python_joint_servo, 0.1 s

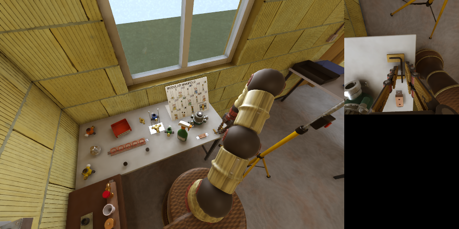R joints 52 48 2 102 11 35 -150, 398 -422 24, 0 18 -98, -100 2 0, 22. Torso joints 258. Base. Camera 46 156 943, 57 -23 -79, -38 -93 0
arm.servo_j([0.910, 0.844, 0.034, 1.787, 0.188, 0.619, -2.619])
arm.gripper.move(0.022)
torso.move(0.258)
base.move(0.000, 0.000, 0.000)

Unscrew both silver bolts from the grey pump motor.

arm.servo_j([0.909, 0.801, 0.025, 1.803, 0.179, 0.657, -2.606])
arm.gripper.move(0.062)
